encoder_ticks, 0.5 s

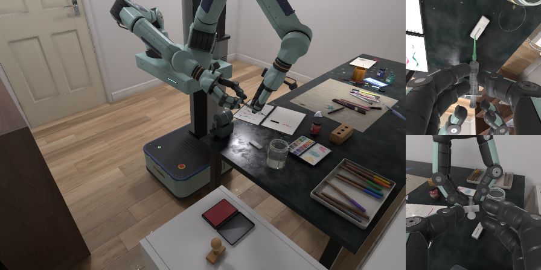R joints -43 82 40 82 65 9 -38, 180 590 948, -36 84 -40, 93 36 -9, 25, tips 0 -25 176, 15 23 178, -15 23 178. L joints 48 14 -44 105 1 76 86, 146 653 929, 18 -31 -93, 86 51 0, 7, tips 0 16 177, 15 -13 179, -15 -15 178. Torso joints 483. Camera 883 1191 1443, -52 -61 -59, -76 65 -1
1563,2985,2498,2981,2790,2152,1618,25,0,-25,176,15,23,178,-15,23,178,2594,2211,1543,3242,2061,2918,3026,7,0,16,177,15,-13,179,-15,-15,178,483

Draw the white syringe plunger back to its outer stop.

1580,3027,2560,2973,2808,2075,1589,25,0,-25,177,15,23,178,-15,23,178,2594,2211,1543,3242,2062,2918,3026,0,0,9,174,15,-7,177,-15,-11,176,483
